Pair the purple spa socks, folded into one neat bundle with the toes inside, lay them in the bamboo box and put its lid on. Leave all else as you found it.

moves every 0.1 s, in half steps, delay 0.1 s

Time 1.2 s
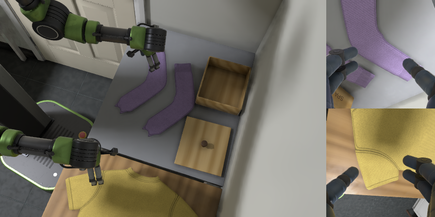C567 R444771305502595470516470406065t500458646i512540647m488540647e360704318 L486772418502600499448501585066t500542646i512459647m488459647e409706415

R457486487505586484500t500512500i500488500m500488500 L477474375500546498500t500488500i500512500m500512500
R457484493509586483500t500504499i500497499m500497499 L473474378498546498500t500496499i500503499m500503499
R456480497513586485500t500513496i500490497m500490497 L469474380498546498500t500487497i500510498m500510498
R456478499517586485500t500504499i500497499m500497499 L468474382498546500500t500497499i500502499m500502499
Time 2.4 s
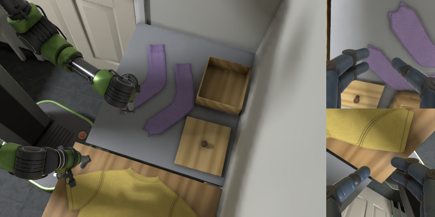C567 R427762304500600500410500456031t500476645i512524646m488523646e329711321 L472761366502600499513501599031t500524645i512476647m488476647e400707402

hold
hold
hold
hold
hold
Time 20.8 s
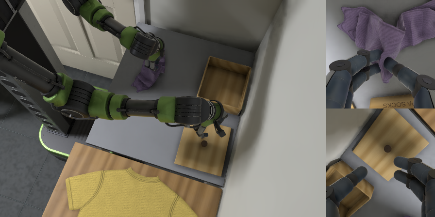C567 R543751338516599495414512451038t500472645i512527646m488527647e435715348 L493776418500600500552500585000t500512645i512495646m488495646e421730460

L528404614
L527436604
L526474580
L514516527
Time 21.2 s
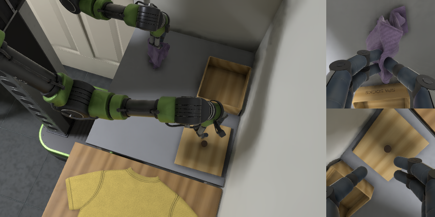C567 R543752338516599495414512451038t500472645i512527646m488527647e435715348 L498762435500600499552501585000t500512645i512495646m488495646e418730463

L502552470
L487574425
L479584403
L473588398
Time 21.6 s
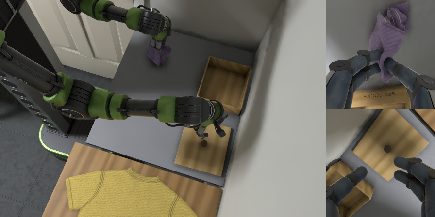C567 R543752338516599495414512451038t500472645i512527646m488527647e435715348 L499770431500600500552500585000t500511645i512495646m488495646e418730462

L471588400
L471582406504500496500
L472574412511500491500
L472568418519500487500
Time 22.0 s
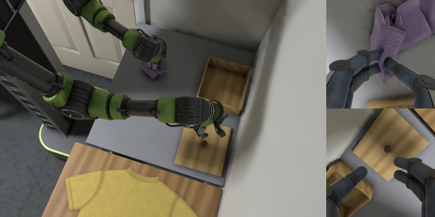C567 R543752338516599495414512451038t500472645i512527646m488527647e435715348 L495783416501600502552498585000t500511645i512495646m488495646e421730459

L472564420525500484500
L474560422527500484500
L475558426527500484500
L480544441521500486500
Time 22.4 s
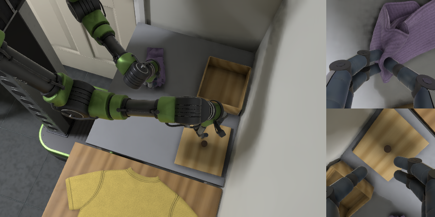C567 R543752338516599495414512451038t500472645i512527646m488527647e435715348 L491793403509598515551482584000t500511645i512495646m488496646e426729451

L485526463
L493510484
hold
hold
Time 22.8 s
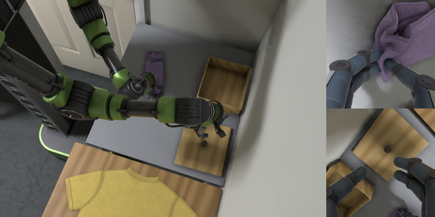C567 R543752338516599495414512451038t500472645i512527646m488527647e435715348 L489798397514596523550474582000t500511645i512495646m488496646e430727443

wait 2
L498500500
Lt500476486i500518490m500519490
L498500498t500487493i500506496m500506496
L498498494t500508499i500486500m500486500
